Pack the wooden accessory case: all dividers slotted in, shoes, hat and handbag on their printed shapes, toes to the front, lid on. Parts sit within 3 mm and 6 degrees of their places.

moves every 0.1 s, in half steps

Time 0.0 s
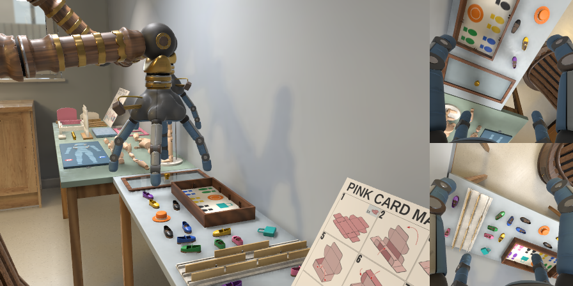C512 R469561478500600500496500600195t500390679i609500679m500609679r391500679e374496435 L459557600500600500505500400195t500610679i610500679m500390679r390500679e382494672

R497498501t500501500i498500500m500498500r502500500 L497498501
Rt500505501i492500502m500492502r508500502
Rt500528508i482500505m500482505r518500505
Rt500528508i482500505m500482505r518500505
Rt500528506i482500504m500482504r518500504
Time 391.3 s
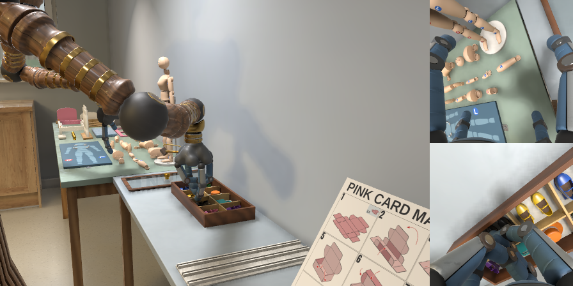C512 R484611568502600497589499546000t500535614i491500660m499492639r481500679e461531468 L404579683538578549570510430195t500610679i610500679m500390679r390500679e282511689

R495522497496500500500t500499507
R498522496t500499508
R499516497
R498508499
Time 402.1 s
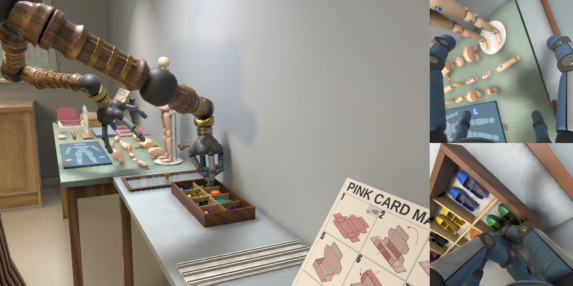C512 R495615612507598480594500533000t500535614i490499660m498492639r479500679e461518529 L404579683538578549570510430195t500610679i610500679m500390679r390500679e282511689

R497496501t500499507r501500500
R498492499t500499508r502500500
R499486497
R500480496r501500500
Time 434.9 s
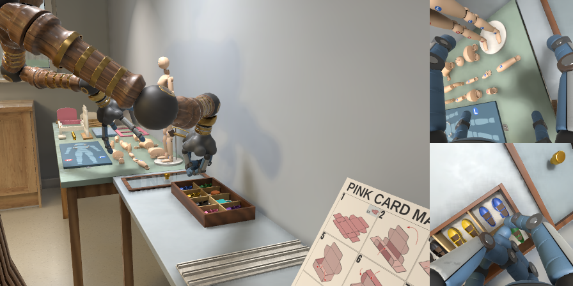C512 R481605606482596520583504556000t500536614i520500679m501492638r510499659e465528490 L404579683538578550571510430195t500610679i610500679m500390679r390500679e282511689

R515506498470524480500e516470551
R515508498473522479500
R513506498478520482500t500499507
R508504498485514486500
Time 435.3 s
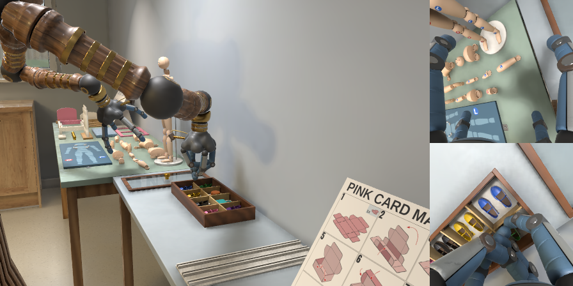C512 R485607605497600503591502541000t500536614i520500679m501493639r510499660e467523500 L404579683538578549570510430195t500610679i610500679m500390679r390500679e282511689

R505500499492508490500
R502498497496504495500
Rt500499508
hold
hold
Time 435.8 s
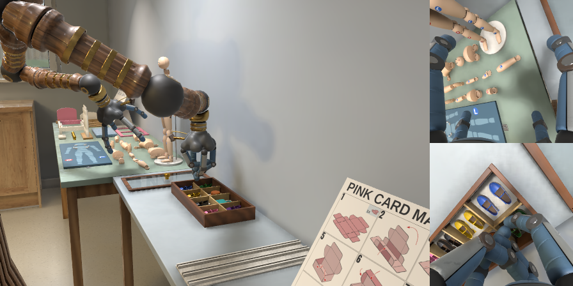C512 R486607605500600500592500539000t500536614i520500679m501492638r510499659e467522503 L404579683538578549570510430195t500610679i610500679m500390679r390500679e282511689

R502498489500502500500
R510498476500508500500
R521498457503520499500t500499507
R533498438507534497500e499514436
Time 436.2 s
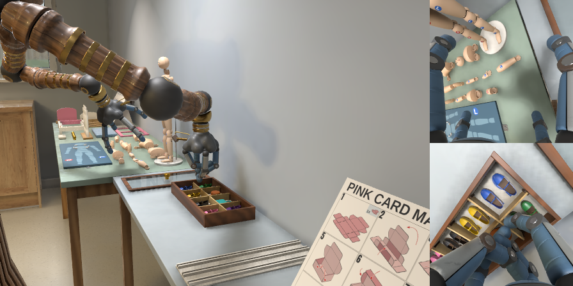C512 R489607598501600501596499528000t500536614i520500679m501493639r510499660e467524498 L404579683538578549570510430195t500610679i610500679m500390679r390500679e282511689

R542498418510548499500e493522414
R550498406512560500500e481532404
R553500401513568501500t500499508e468538402
R554500399513572501500e461538406
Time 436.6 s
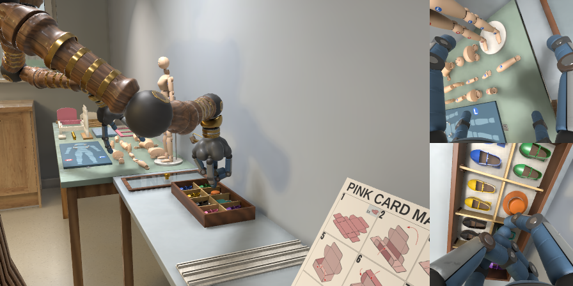C512 R499607581503600509599498488000t500536614i520500679m501492638r510499660e463530476 L404579683538578549570510430195t500610679i610500679m500390679r390500679e282511689

R552500398514572504500e456540415
R551500400514570504500e451538422
R554500399516570505500e448538431
R553500401516570508500t500499507e446536442
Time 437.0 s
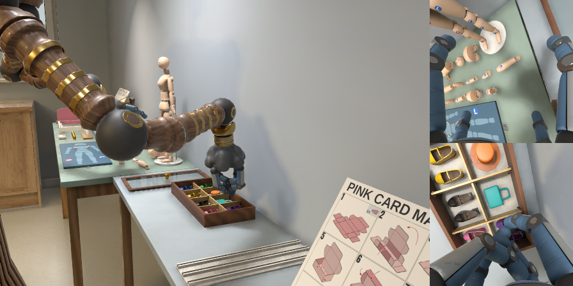C512 R513607556508598519573508432000t500536614i520500679m501493639r510499660e451539458 L404579683538578549570510430195t500610679i610500679m500390679r390500679e282511689

R551506404515562509500e450532456
R545510413514554508500e457526467
R538516429509540505500
R527520448505526503500t500499508
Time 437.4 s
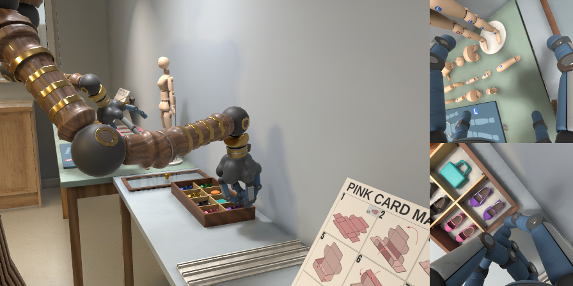C512 R522610539510596525544519412000t500536614i520500679m501492639r510499660e441546449 L404579683538578549570510430195t500610679i610500679m500390679r390500679e282511689

R515518467503514502500
R508514484
R502506492
R499500497498500499500
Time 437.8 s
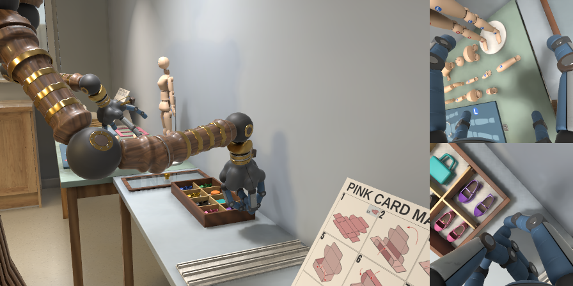C512 R524613536510596526540520410000t500536614i520500679m501493639r510499660e439547449 L404579683538578549570510430195t500610679i610500679m500390679r390500679e282511689

Rt500499507
hold
hold
R499496497
R499492497t500499508
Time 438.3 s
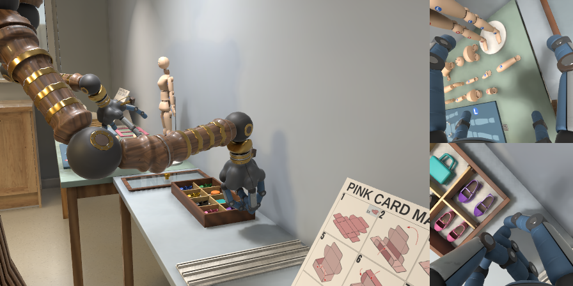C512 R524613536510596525540519410000t500536614i520500679m501492639r510499660e439547449 L404579683538578549570510430195t500610679i610500679m500390679r390500679e282511689

R498482496
R497472498498496499500e511486493
R495468501493486496500e523476493
R494472506485472493500
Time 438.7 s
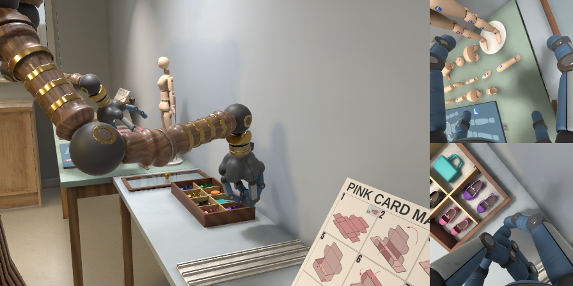C512 R523607536511597522547515413000t500536614i520500679m501493639r510499660e441544447 L404579683538578550570510430195t500610679i610500679m500390679r390500679e282511689

R492484516476456490500t500499507
R492492525468440488500
R489502531464430490500e570442535
R489506533462426493500e574436547
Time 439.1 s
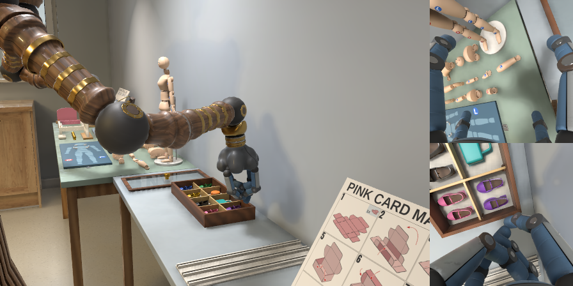C512 R522606542513599503582491444000t500536614i520500679m501492639r510499660e453534451 L404579683538578550571510430195t500610679i610500679m500390679r390500679e282511689

R489508533460426497500t500499508e570438563
R489508533460426501500e564442576
R490508532458426507500e558444586
R490506532459428510500e548450594
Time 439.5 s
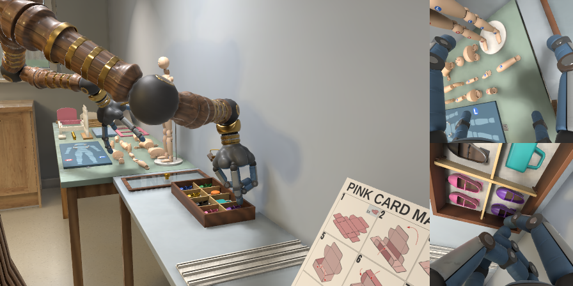C512 R520609548515597479599485502000t500536614i520500679m501492639r510499660e467521466 L404579683538578550571510430195t500610679i610500679m500390679r390500679e282511689

R491506530462436512500e535458593
R493506524468446514500t500498507
R493504515477462512500
R497500510486476508500
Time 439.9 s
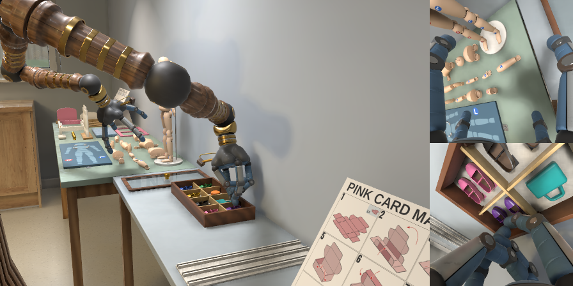C512 R519610553517592465593497538000t500535614i520500679m501492639r510499660e473514483 L404579683538578549570510430195t500610679i610500679m500390679r390500679e282511689

R496500502493490503500t500499507
Rt500499508
R499500497500500500500
hold
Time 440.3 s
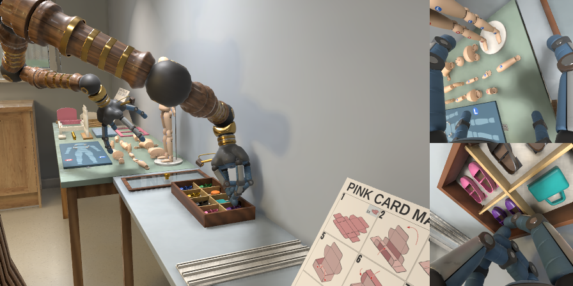C512 R519610553517591463591500542000t500535614i520500679m501492638r510498659e473514486 L404579683538578550570510430195t500610679i610500679m500390679r390500679e282511689

hold
Ri493500499r494502506
Rt500499507i484500491r486501511
Rr486501511
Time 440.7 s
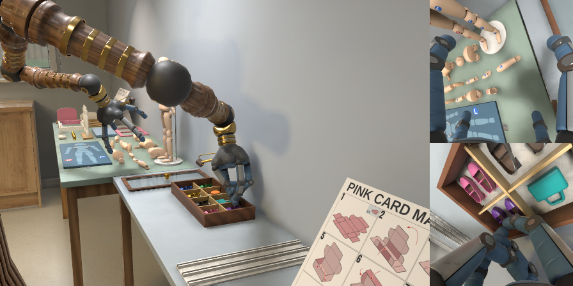C512 R519610553517591463591500542000t500535614i514500677m501493640r501500667e473514486 L404579683538578549570510430195t500610679i610500679m500390679r390500679e282511689

Rt500499506i484500491r485501510
Ri485500490r485500509
Rt500499507i485500490r487500506
Rt500499508i486500489
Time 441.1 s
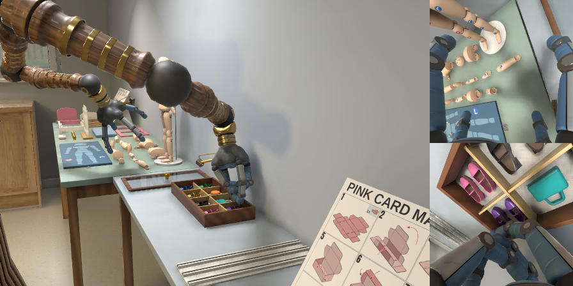C512 R519610553517591463591500542000t500535614i498500666m501492640r483500678e473514486 L404579683538578549570510430195t500610679i610500679m500390679r390500679e282511689

Ri487500489
Ri487500488
Ri488500487
Rt500499506i488500487
hold
Ri488500487
R498506499t500499507
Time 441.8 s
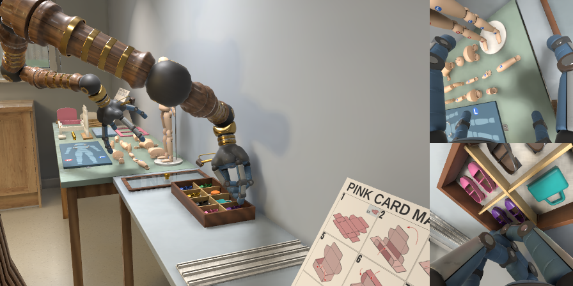C512 R519610553517591463591500542000t500535614i492499661m500492639r480500679e473514486 L404579683538578549570510430195t500610679i610500679m500390679r390500679e282511689

R498516499
R497522498t500499508
R497522498
R499516497
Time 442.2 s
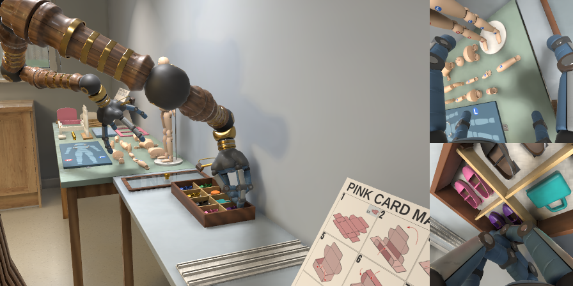C512 R519614553517591463591500542000t500535614i491499660m500492639r480500679e472516487 L404579683538578549570510430195t500610679i610500679m500390679r390500679e282511689

R499510497i488501487
Rt500499507
R497500501t500499506i488501487
R496500502r500500501
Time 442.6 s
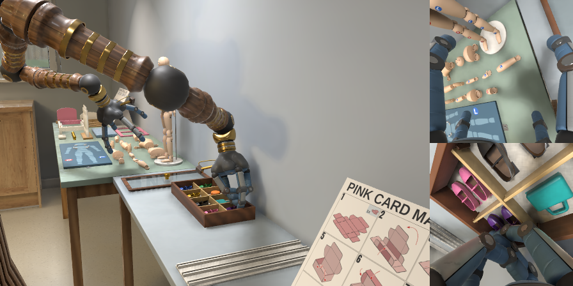C512 R519616553517591463591500542000t500535614i492499660m500492639r480500679e472517487 L404579683538578549570510430195t500610679i610500679m500390679r390500679e282511689

R495500504t500499507r501500501
R495500504t500499508r503500501
R496498502r506500499
R498494499r509500496e504492505
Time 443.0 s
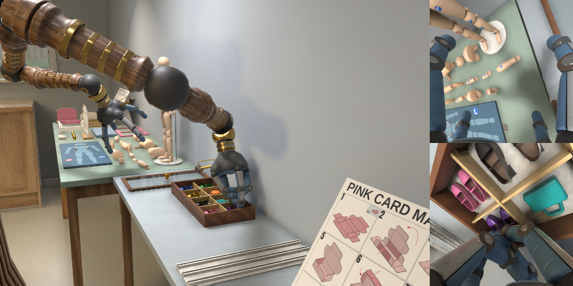C512 R518615555517591463591500542000t500535614i491499660m500492639r478500681e472517488 L404579683538578549570510430195t500610679i610500679m500390679r390500679e282511689

R499490497r510500494
R500482496r505500496
R499478497t500499507r500500499
R499486497t500499506r498500500
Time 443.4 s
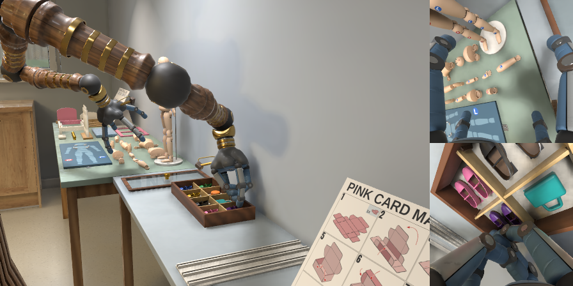C512 R519612555517591463591500542000t500535614i491499660m500492639r483500678e473515487 L404579683538578549570510430195t500610679i610500679m500390679r390500679e282511689

Rr498500501
Rt500499507
Rt500499508
Ri505501506r507500499
Ri514501511r516500491
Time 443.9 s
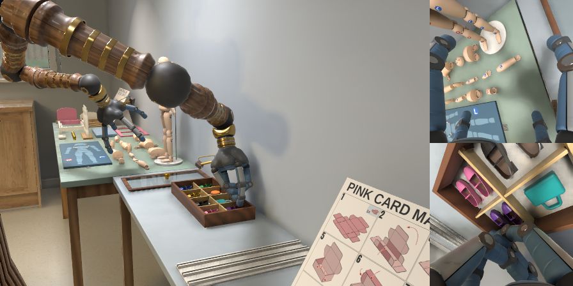C512 R519612555517591463591500542000t500535614i492499661m500492639r482500679e473515487 L404579683538578549570510430195t500610679i610500679m500390679r390500679e282511689

Ri514501511r516500491
Ri515500510r516500491
Rt500499506i515500509r515500490
Ri512500507r515500490
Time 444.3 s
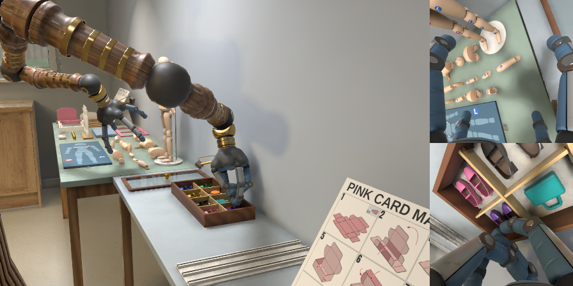C512 R519612555517591463591500542000t500535614i512500676m500492639r496500672e473515487 L404579683538578549570510430195t500610679i610500679m500390679r390500679e282511689

Ri507500503r514500489
Ri503500501r513500488
Rt500500507i505500501r513500488
Ri503500501r512500488
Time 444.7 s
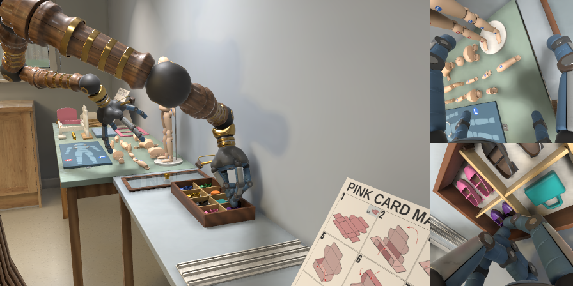C512 R519612554517591463591500542000t500535614i519500678m501492638r509500661e473514487 L404579683538578549570510430195t500610679i610500679m500390679r390500679e282511689

Ri504500501r512500487
Rt500499508i504500502r512500487
Ri505500503
R497498498t500499506i506500504
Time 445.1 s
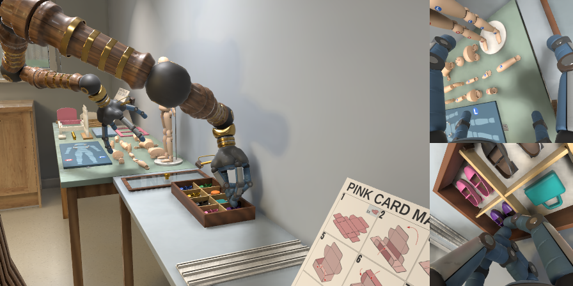C512 R519612554517591463591500542000t500535614i519500678m501492638r510500660e473514487 L404579683538578549570510430195t500610679i610500679m500390679r390500679e282511689

R497490498
R499484497
R502478497502498497500t500499507i503500501r512501487
R503476495504494493500i497500498m499493490
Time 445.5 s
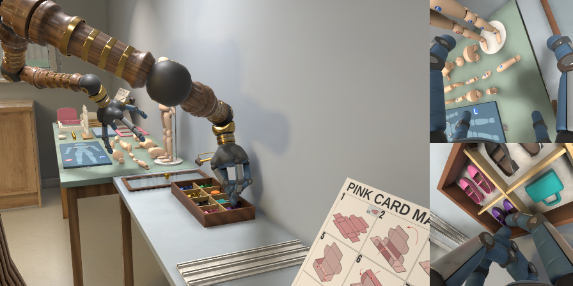C512 R519609555518591464590499543000t500535614i524500682m501492637r510499659e473513485 L404579683538578549570510430195t500610679i610500679m500390679r390500679e282511689

R508484491508490486500t500500508
R514494488511486478500i496500498e502492454
R514502488512484477500
R511506490510486480500t500499508
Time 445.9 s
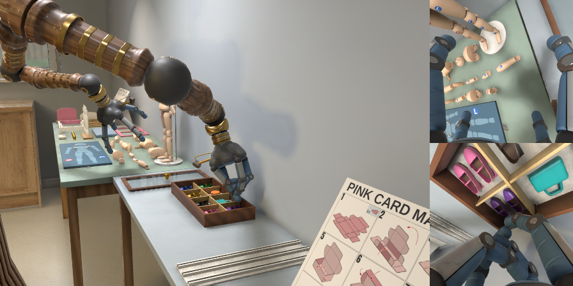C512 R522607553534590473585483551000t500535614i521500679m501492638r510500659e474512476 L404579683538578549570510430195t500610679i610500679m500390679r390500679e282511689

R503516495504492489500t500499506
R501524498r512500487
R500524500
R503518499t500499507
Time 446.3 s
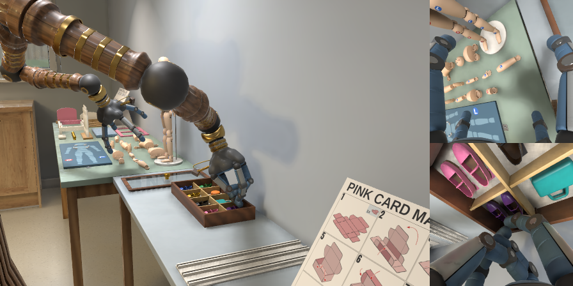C512 R523611553539589476582478553000t500535614i520500679m501492637r510500659e472515474 L404579683538578549570510430195t500610679i610500679m500390679r390500679e282511689

R501510498
R499504497t500499508
hold
hold
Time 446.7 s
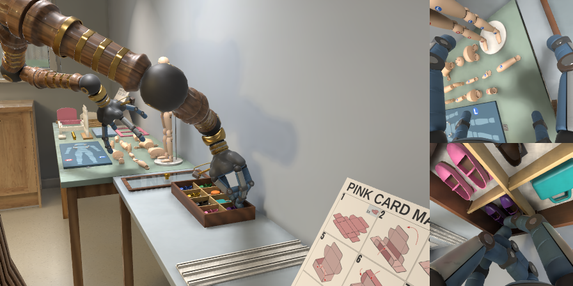C512 R523613553539589475582478553000t500535614i520500679m501492637r511499659e472515475 L404579683538578549570510430195t500610679i610500679m500390679r390500679e282511689

R501498494i500500499
R502498492t500499506
R500498493
R498496496
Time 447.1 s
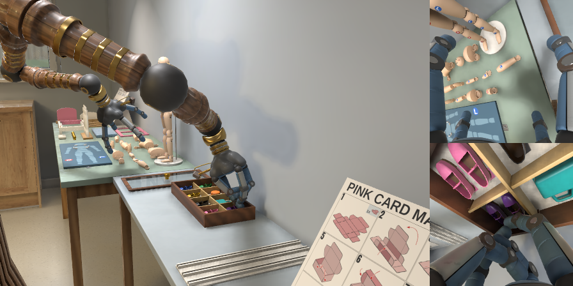C512 R524613552539589475582478553000t500535614i520500678m501492638r511499659e472515474 L404579683538578549570510430195t500610679i610500679m500390679r390500679e282511689

R497490498t500499507i500500501
R497486498
R497482498t500500508e505488499
R498482496e505486499
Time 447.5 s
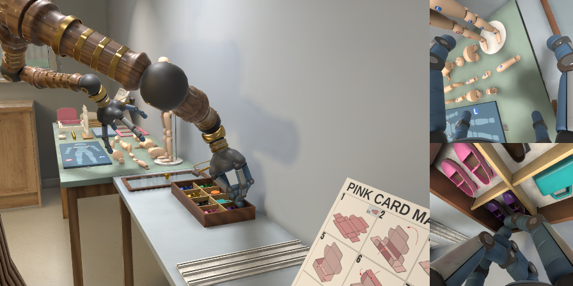C512 R523611552539589476582478553000t500535614i520500679m501492637r511499659e472514473 L404579683538578549570510430195t500610679i610500679m500390679r390500679e282511689

R499488497
R499494497t500499508
Rt500499506
hold
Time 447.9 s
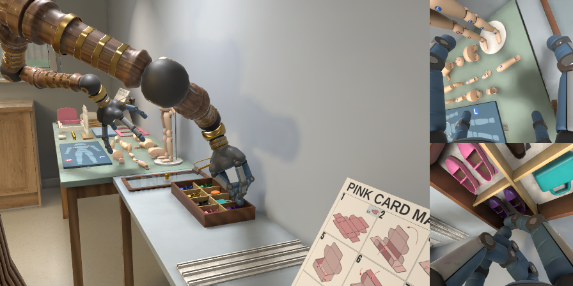C512 R523609552539589476582478553000t500535614i520500679m501492637r511499659e473513473 L404579683538578549570510430195t500610679i610500679m500390679r390500679e282511689

R499498497503500499500
R500498493505504499500t500499507
R498496487507510500500
R499494483516522500500t500499508
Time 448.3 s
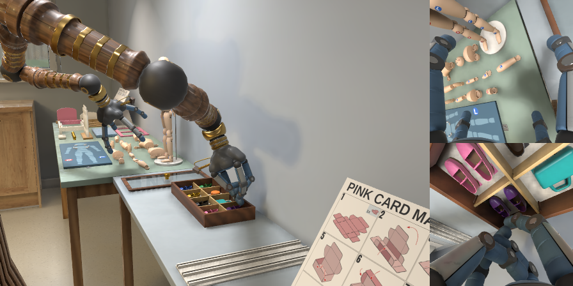C512 R523609551539589477584476549000t500535614i520500679m501492637r511499659e472514470 L404579683538578549570510430195t500610679i610500679m500390679r390500679e282511689

R501494479526534499500
R503496476535548500500e471536447
R501498475541558501500e463544445
R500498477544562505500t500499506e454552449
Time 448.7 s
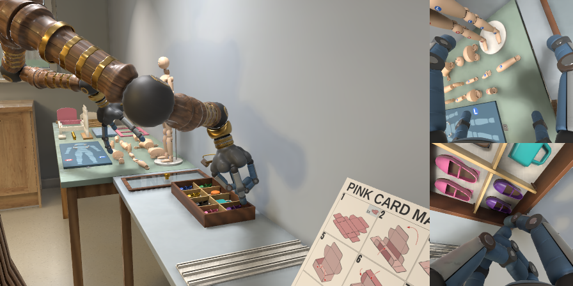C512 R524608547532594488594469511000t500535614i520500679m501492638r511499659e466521459 L404579683538578549570510430195t500610679i610500679m500390679r390500679e282511689

R501498479543564507500e447556456
R502500478541568509500e446556465
R502500478539568512500t500499507e447554472
R502500478539566517500t500499508e449552481
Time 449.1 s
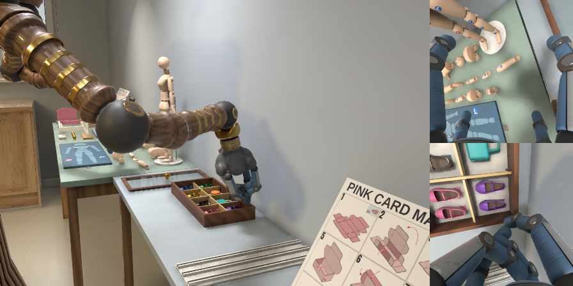C512 R524608543522597506584485448000t500535614i520500679m501492637r511499659e454534451 L404579683538578549570510430195t500610679i610500679m500390679r390500679e282511689

R502500478535566519500t500500508e451550489
R502504478532564521500e454544495
R501508479529558522500e459538499
R501512479522546518500t500499508e468530499
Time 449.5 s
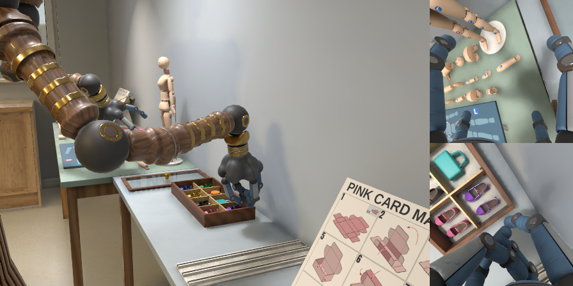C512 R524609539513597520555510417000t500535614i520500679m501492637r511499659e443543449 L404579683538578549570510430195t500610679i610500679m500390679r390500679e282511689

R501516479513532513500t500499506
R500514484508518507500
R498512492503508502500
R499506495t500499507
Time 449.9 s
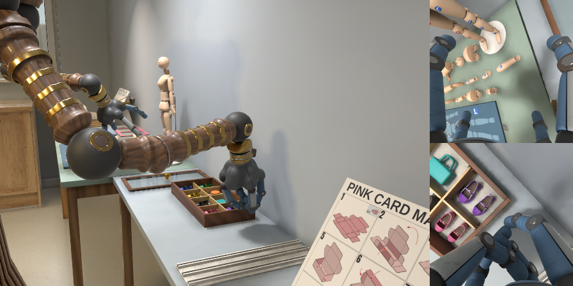C512 R524613536511596525539520410000t500535614i520500679m501492637r511499659e439547449 L404579683538578549570510430195t500610679i610500679m500390679r390500679e282511689

hold
Rt500499508
hold
hold
R499496497
